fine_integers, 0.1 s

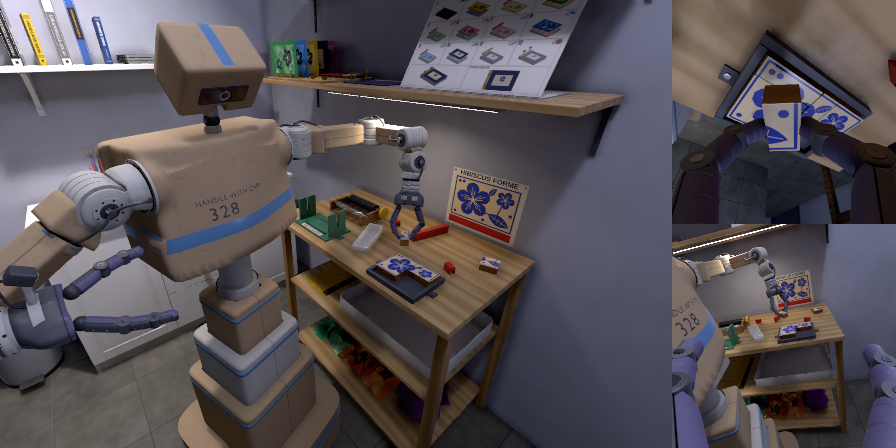R 263 -319 335, 20 98 -7, 95 -22 -25, 126, tips 0 -74 146, 0 74 147. L 369 400 114, 12 -29 -95, 92 39 0, 20, tips 0 18 145, 0 -19 146. Base. Camera 718 -468 634, -52 72 -46, 81 58 -1
26318,-31929,33547,-15058,-9403,-11451,12610,0,-7440,14611,0,7365,14673,36895,39980,11440,15831,23954,-2565,2021,0,1821,14493,0,-1860,14587,0,0,0

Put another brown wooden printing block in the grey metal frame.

26300,-31955,33543,-15042,-9422,-11469,12610,0,-7436,14613,0,7360,14675,39769,37105,11355,17837,22631,-2784,528,0,-1222,12835,0,2623,11691,-2,0,0
